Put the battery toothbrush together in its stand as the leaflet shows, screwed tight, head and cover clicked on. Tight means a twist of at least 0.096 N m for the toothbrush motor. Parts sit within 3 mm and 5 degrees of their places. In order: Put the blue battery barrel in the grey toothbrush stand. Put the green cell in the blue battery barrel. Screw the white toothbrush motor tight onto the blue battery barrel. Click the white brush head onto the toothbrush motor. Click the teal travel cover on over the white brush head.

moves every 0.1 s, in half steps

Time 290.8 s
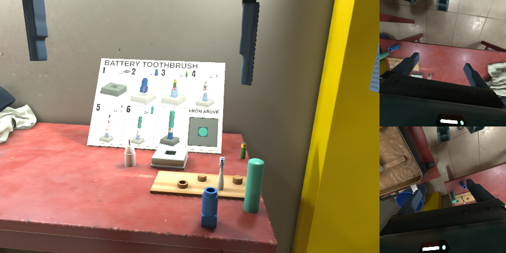C516 R531507314500600501402500519110e588485278 L438504338500600500402500520110e373482321

hold
B504501504
B515504515
B530509529
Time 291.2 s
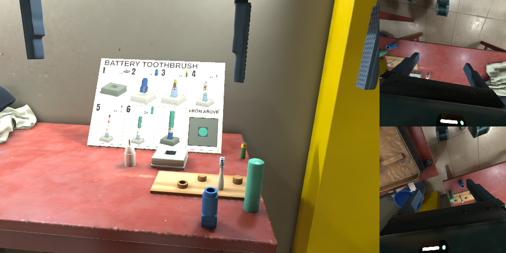C516 R528507319500600501401500517110e587485283 L435504341500600501402499517110e371482322

B543514542
B552517550
B555518554
B553517552
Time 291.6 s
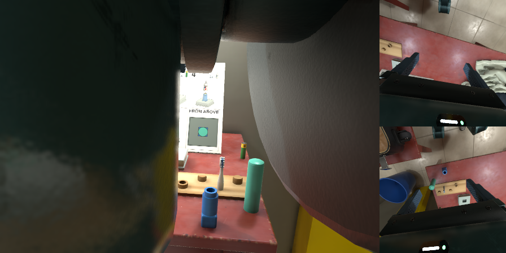C516 R511507351500600501400500502110e576485320 L415504358500600500400500503110e356482329

B546515546
B536512535
B522507522
hold
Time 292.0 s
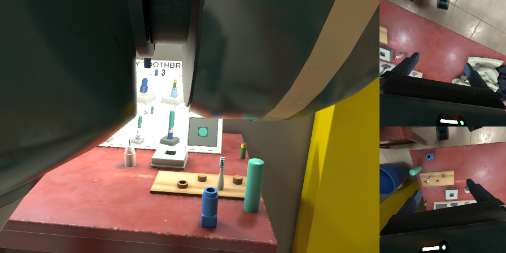C516 R498507369500600500400500492110e563485349 L401505367500600500400500493110e344482333

hold
hold
hold
hold
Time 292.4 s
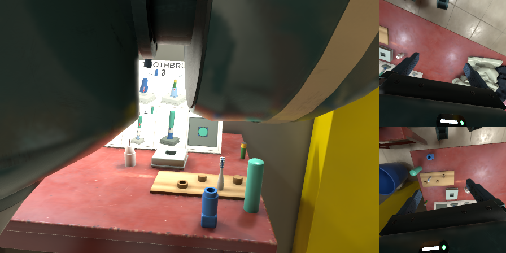C516 R498507368500600501400500493110e563485348 L402504366500600500400500494110e344482333

hold
R507516492500498500460e515500489
R514538486e531498475
R522560476500498500500e543492461
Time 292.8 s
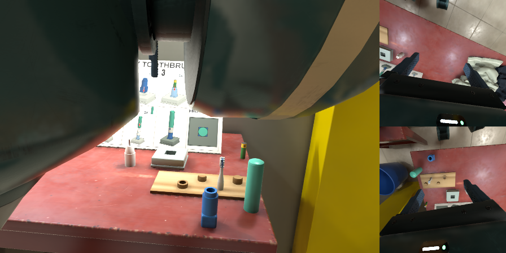C516 R500512366500600501400500492093e566485346 L402504366500600500400500494110e344482333

R527576469500496500500e551490451
R530584466e548510452
R532586467499496502500e540526451
R529588468e534530455
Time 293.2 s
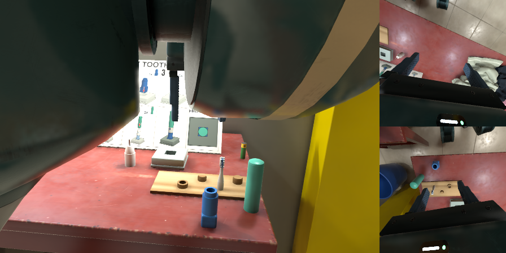C516 R507531359500600501401500489070e576487336 L402504367500600500400500494110e344482333

R528588470498496499500e534530455
R525580473
R522572476500496500500
R515558482
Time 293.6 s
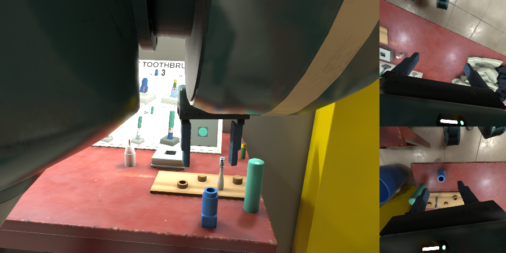C516 R512547353500600500401500486070e581492327 L402504366500600500400500494110e344482333

R507538492
R501520496
hold
hold
hold
